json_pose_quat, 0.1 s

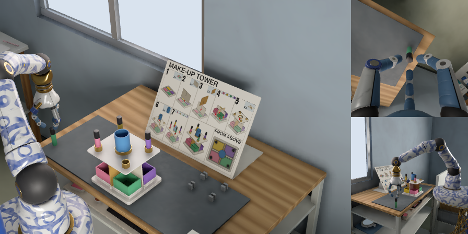R 498 316 908, 0 0 -100, 34 94 0, 37, tips 0 -26 146, 23 13 146, -23 13 146. Base. Camera -797 -888 2119, 72 38 -58, 45 -89 -3
{"arm": {"position": [0.498, 0.316, 0.908], "rotation": [0.000, -0.174, -0.985, 0.001], "gripper": 0.037, "thumb": [0.000, -0.026, 0.146], "index": [0.023, 0.013, 0.146], "middle": [-0.023, 0.013, 0.146]}, "base": [0.000, 0.000, 0.000]}

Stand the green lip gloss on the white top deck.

{"arm": {"position": [0.499, 0.316, 0.889], "gripper": 0.030, "thumb": [0.000, -0.022, 0.146], "index": [0.020, 0.011, 0.146], "middle": [-0.019, 0.011, 0.146]}}
